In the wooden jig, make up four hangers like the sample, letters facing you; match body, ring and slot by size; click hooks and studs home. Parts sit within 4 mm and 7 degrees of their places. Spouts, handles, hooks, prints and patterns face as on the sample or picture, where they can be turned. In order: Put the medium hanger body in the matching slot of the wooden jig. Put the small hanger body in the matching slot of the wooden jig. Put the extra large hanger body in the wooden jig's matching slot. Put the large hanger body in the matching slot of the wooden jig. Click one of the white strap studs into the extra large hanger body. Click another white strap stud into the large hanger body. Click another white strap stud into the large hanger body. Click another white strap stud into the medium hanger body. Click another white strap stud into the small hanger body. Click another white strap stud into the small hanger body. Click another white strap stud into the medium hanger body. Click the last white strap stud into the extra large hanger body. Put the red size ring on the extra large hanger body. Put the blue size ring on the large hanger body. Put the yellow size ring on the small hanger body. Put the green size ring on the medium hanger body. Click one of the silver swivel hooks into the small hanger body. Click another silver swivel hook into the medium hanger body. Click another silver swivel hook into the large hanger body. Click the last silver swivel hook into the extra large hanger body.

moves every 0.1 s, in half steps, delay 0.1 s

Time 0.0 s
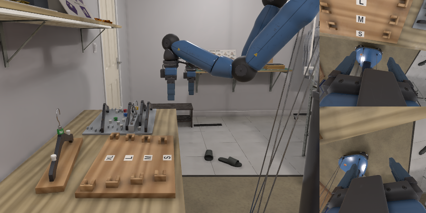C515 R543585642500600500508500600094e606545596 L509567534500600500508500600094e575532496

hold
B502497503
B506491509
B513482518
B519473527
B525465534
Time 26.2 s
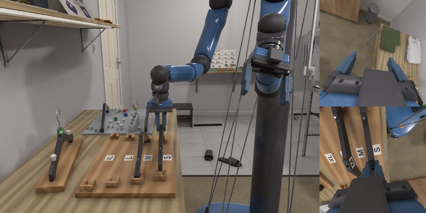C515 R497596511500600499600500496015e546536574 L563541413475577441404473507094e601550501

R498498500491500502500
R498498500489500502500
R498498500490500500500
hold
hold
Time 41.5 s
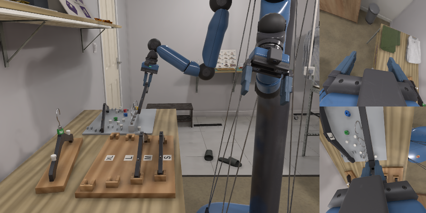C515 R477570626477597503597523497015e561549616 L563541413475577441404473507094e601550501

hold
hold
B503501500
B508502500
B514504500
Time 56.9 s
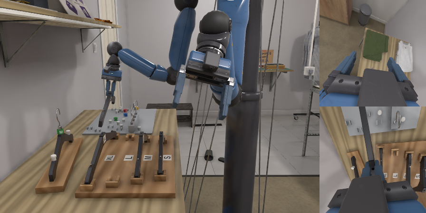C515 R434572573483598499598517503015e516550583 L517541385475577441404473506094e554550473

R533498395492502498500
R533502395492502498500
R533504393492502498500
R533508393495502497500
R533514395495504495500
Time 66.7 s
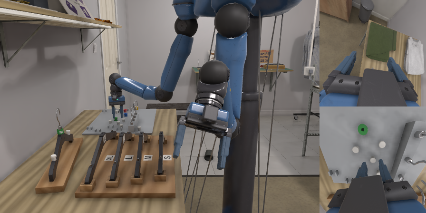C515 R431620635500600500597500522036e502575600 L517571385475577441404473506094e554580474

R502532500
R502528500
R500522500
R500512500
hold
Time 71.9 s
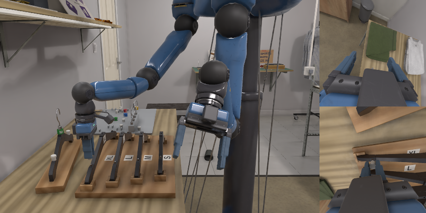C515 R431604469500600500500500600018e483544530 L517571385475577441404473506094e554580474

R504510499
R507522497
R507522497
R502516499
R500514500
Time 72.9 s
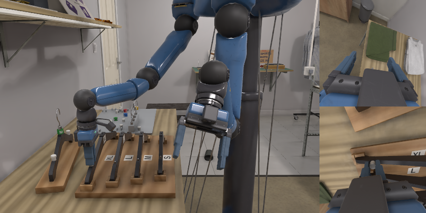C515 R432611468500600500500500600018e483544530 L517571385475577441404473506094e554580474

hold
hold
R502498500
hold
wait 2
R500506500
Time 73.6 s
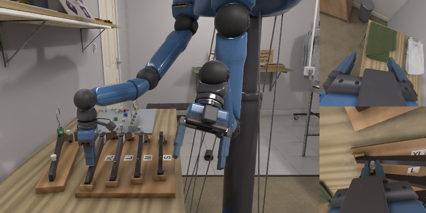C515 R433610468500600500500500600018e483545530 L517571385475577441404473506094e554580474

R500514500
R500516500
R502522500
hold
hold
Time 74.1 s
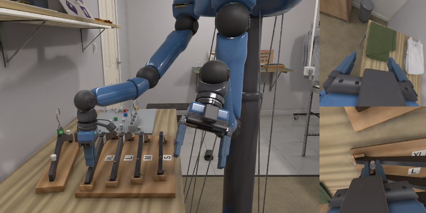C515 R432611468500600499500501600018e483543529 L517570386475576441404473506094e554580474

hold
hold
R502510500
R501502502500498498510
R501500502500500498507
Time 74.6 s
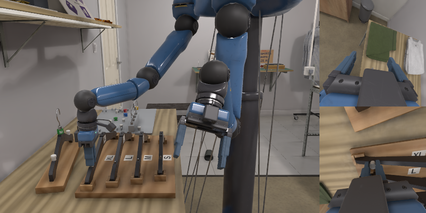C515 R432611468500600500500500600018e483544530 L517571385475577441404473506094e555580474

hold
R502498500500500500500
hold
hold
hold
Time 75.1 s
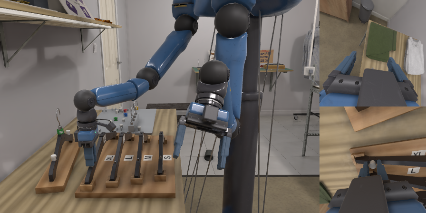C515 R433611469500600500500500600025e483544530 L517571385475577441404473506094e554580474

hold
hold
hold
R500482502498500501500
R500462510495500503500
R499454531492498506500
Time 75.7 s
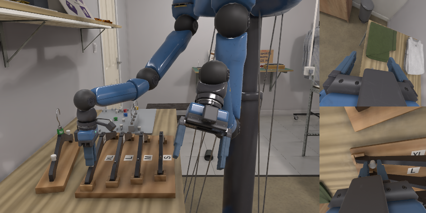C515 R432609469500600499500501600025e484545530 L517571385475577441404473506094e554580474

R500452553491498510500
R500456578489496512500
R502464597489496512500
R501476607493496511500
R502484607495496511500
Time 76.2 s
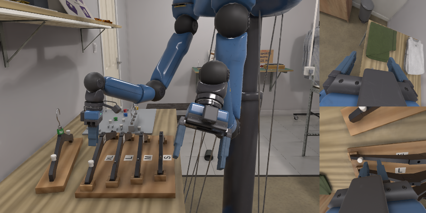C515 R432597485491599490497510599025e491562546 L517571385475577441404473506094e554580474

R502488607498496510500
R501490609498496510500
R503494612500496510500
R503498612502496509500
R503498612504496507500
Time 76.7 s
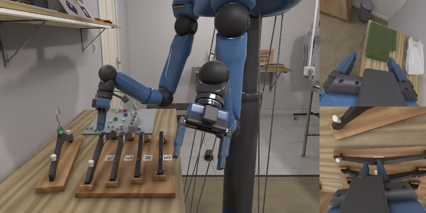C515 R433594515481597485491513599025e501574565 L517571385475577441404473506094e554580474

R503500612506496508505
R501502611507496506500
R501502611509496506500
R503504612509498504500
R504506612509498504500
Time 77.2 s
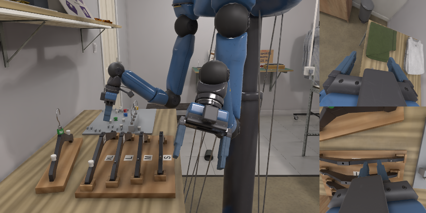C515 R433594546475596489487508599031e511578578 L517571385475577441404473506094e554580474

R504506612510496502500
R502508613512496501500
R502510613512498501500
R504514612513498499500
R504516612513498497500
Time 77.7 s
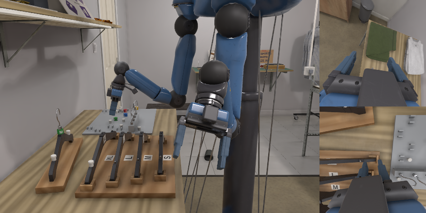C515 R435595576473596497484499599030e518580585 L517571385475577441404473506094e554580474

R504520612511496496500
R505526610510496494500
R505532608509498490500
R506542598503498480500
R507550582498496473500
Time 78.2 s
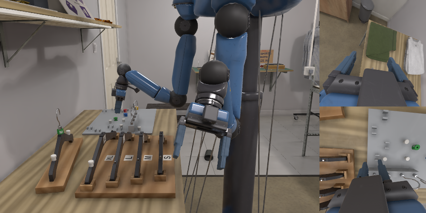C515 R436602606479598504481492598030e519580588 L517571385475577441404473506094e554580474

R508552555496498472500
R507550530495500476500
R505542512497500487500
R501532502499500496500
R502518500
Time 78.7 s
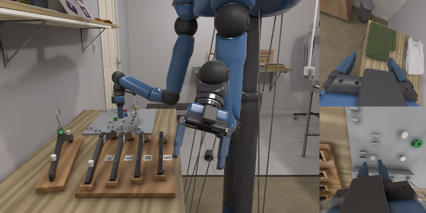C515 R438615620499600500478500598030e511578593 L517571385475577441404473506094e554580474

hold
hold
hold
R500516500500500500497
R502532499
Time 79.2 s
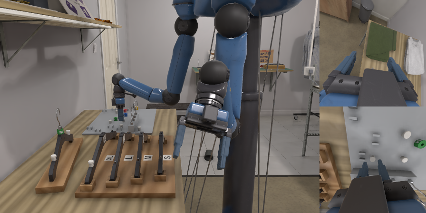C515 R438618620500600500478500598030e511578593 L517571385475577441404473506094e554580474

R502534499
R500528500
R500526500
R500522500
R500512500
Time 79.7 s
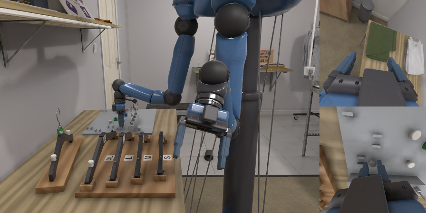C515 R438626619500600500478500598027e513579592 L517571385475577441404473506094e554580474

hold
hold
R500500500500500500472
hold
hold
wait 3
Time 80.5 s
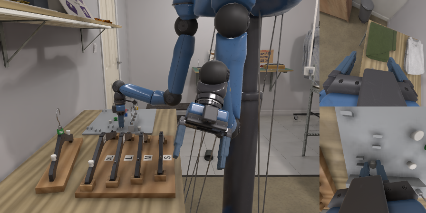C515 R438627619500600500478500598019e513579592 L517571385475577441404473506094e554580474

hold
hold
R500480500
R499460496501500502500
R499446479502500509500
R501440459505500515500
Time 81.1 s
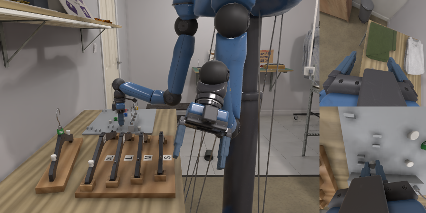C515 R438623619499600501478499598018e513579592 L517571385475577441404473506094e554580474

R503440435504498517500
R504444415502498519500
R504452404498498516500
R507462401495498511500
R508468397494498509500
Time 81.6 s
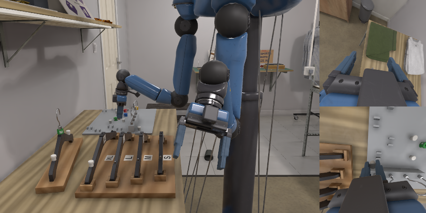C515 R439608600483599503478493597018e522580587 L517571385475577441404473506094e554580474

R506472395492498508500
R509476393490498506500
R509478391491498504500
R509478391491498504500
R507480391489498502500
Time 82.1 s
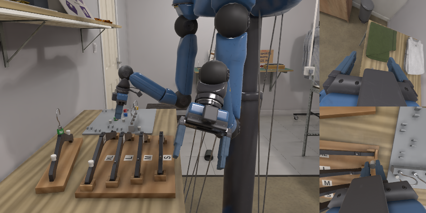C515 R441600571476597497476497597018e525581585 L517571385475577441404473506094e554580474

R507484391490498500500
R509486391490498500500
R509486391490498500500
R509486391490498498500
R510486389491498496500
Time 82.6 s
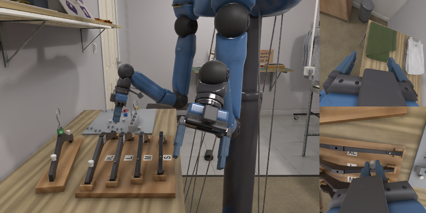C515 R444595542476596488475505597018e519580580 L517571385475577441404473506094e554580474

R512488390493498496500
R511490392495498495500
R509492391495498495500
R511494392496498493500
R511496392497498493500
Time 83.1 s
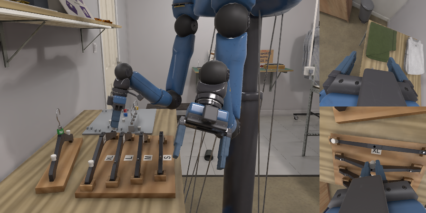C515 R447592512480596483474512596018e510577568 L517571385475577441404473506094e554580474

R511500392500498492500
R513504394504498491500
R514512405511498486500
R513522419519498482500
R510534439521500482500
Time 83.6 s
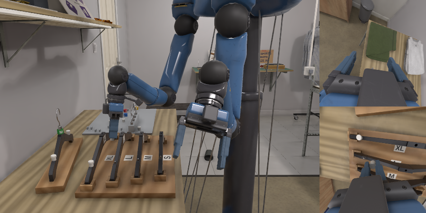C515 R451593483489599487473510596018e502568549 L517571385475577441404473506094e554580474

R507542461518500486500
R505540481510500492500
R501532496503500497500
R500516502
R500504502500500500500
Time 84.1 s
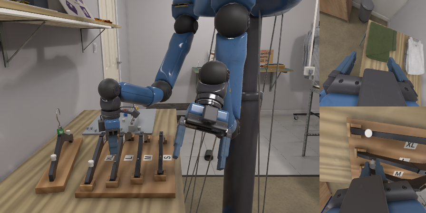C515 R453603473500600500474500597018e497560538 L517571385475577441404473506094e554580474

hold
hold
R504510499
R509520498
R506522499
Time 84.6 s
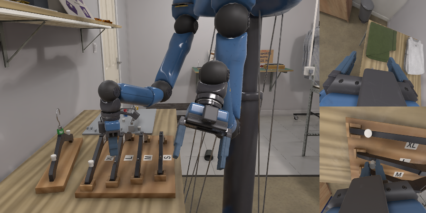C515 R453605473500600500474500597018e497560538 L517571385475577441404473506094e554580474

R502518500
R500516500
R500514500
hold
hold
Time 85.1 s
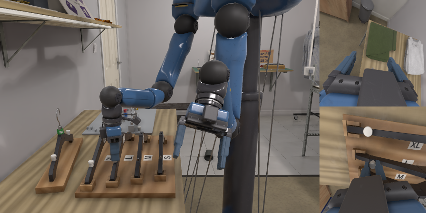C515 R454610473500600500474500597018e498561539 L517571385475577441404473506094e554580474

hold
hold
R502506500
R500514500
R500518500
R500522500
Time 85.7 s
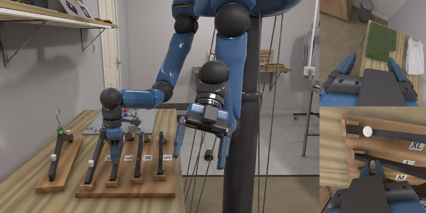C515 R454611473500600500474500597018e498561539 L517571385475577441404473506094e554580474

R502522500
hold
hold
R502512500
R501502502500500498510
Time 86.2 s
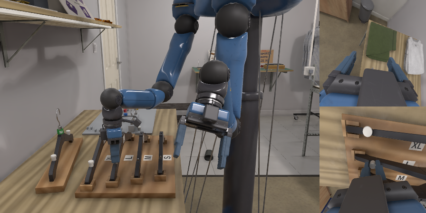C515 R453611473499600500474500597018e498561539 L517571386475577441404473506094e555580474

R502500500500500498507
R500500500
hold
hold
hold
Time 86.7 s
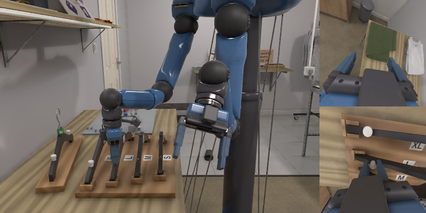C515 R454611473500600500474500597025e498561539 L517571385475577441404473506094e554580473

hold
hold
hold
hold
R499480504500500502500
R498460508
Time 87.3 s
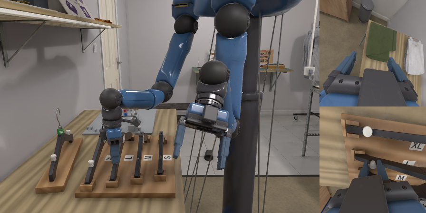C515 R453611473500600500474500597025e498561539 L517571385475577441404473506094e554580474

R491450522497500503500
R480446541496502507500
R468456564496504509500
R460468583495506513510
R453480594494506515500
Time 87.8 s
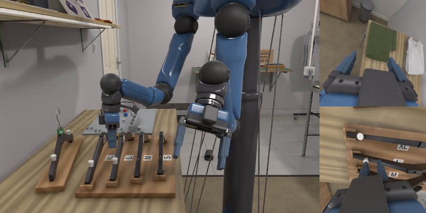C515 R449598482495600497475502597025e498564544 L517571385475577441404473506094e554580474

R453486596495506513500
R453488596495506513500
R455488594497504512500
R459490585498504510500
R467492570498504510500
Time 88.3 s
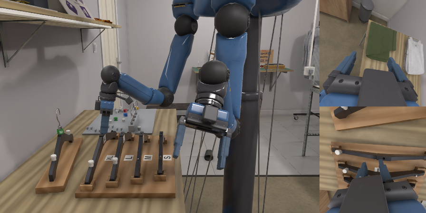C515 R436594508482598492480504598035e501572560 L517571385475577441404473506094e554580474

R476494550498504508500
R484496533
R492498517
hold
hold
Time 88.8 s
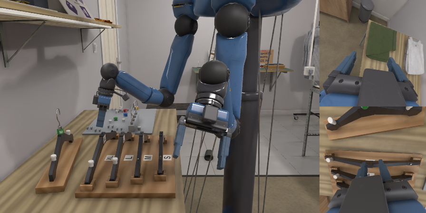C515 R430592521477597491482505598035e502574566 L517571385475577441404473506094e554580474

hold
hold
B496501500
B486504500
B473508500
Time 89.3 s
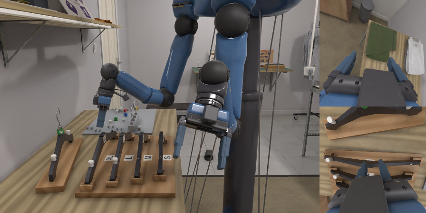C515 R431593521477597491482505598035e502574566 L517571385475577441404473506094e555580474

R508494500500500502500 B460512500
B452515499
B448517499
B449516500
B455514500
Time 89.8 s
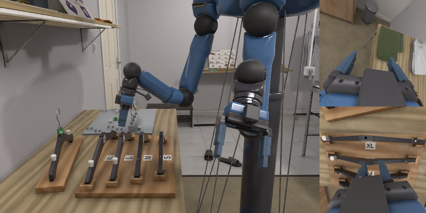C515 R457592520476597491482505598035e525574565 L544571384475577441404473506094e577580473

B466511499
B479507499
B492502500
B499496501
B499489501
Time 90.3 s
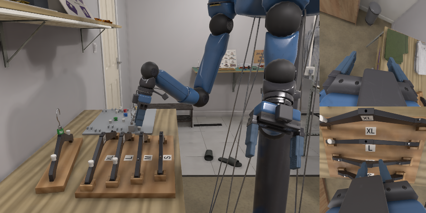C515 R471592520476597491482505598035e542574565 L557571384474577441404473506094e595580473

B495482500
B491476500
B489469500
B487463501
B486458501
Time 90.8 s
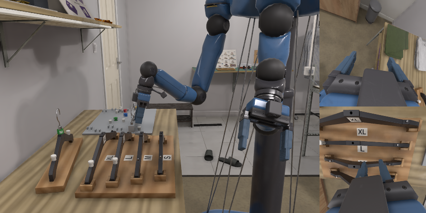C515 R471592532476597491482505598035e542574576 L558571397475577441404473506094e595580483

B485455501
B485452501
B484449501
B484447501
B483447501
